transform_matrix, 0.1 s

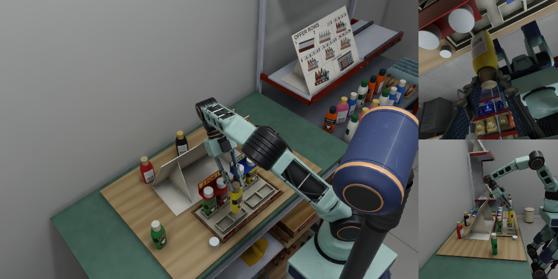R 397 111 222, -59 11 -80, -19 -98 1, 29. Base. Camera -199 662 1239, 57 -43 -70, -65 -76 -6
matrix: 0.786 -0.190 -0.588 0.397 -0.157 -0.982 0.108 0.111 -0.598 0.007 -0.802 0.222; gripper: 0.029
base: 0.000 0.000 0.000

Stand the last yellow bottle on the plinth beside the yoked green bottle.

matrix: 0.758 -0.358 -0.545 0.398 -0.294 -0.934 0.205 0.150 -0.582 0.005 -0.813 0.205; gripper: 0.000
